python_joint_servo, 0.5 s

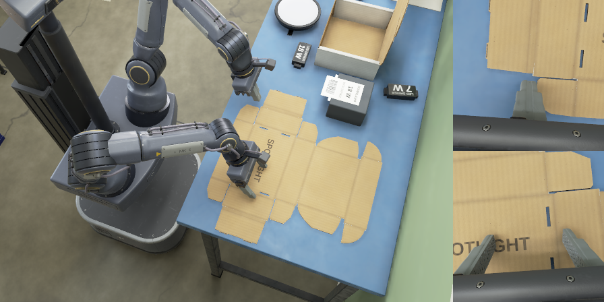R joints -21 28 9 89 -41 55 45, 545 -66 18, 43 0 -90, 1 -100 0, 90. L joints 6 8 25 103 -32 60 30, 455 187 38, 34 0 -94, 0 -100 0, 0. Torso joints 290. Base. Camera 676 -559 1197, -19 41 -89, 93 36 -3
right.servo_j([-0.366, 0.489, 0.156, 1.551, -0.711, 0.965, 0.784])
right.gripper.move(0.090)
left.servo_j([0.099, 0.134, 0.441, 1.804, -0.566, 1.053, 0.518])
left.gripper.move(0.000)
torso.move(0.290)
base.move(0.000, 0.000, 0.000)

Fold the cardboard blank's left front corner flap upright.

right.servo_j([-0.362, 0.497, 0.154, 1.556, -0.708, 0.959, 0.784])
left.servo_j([0.099, 0.151, 0.431, 1.845, -0.590, 1.001, 0.546])
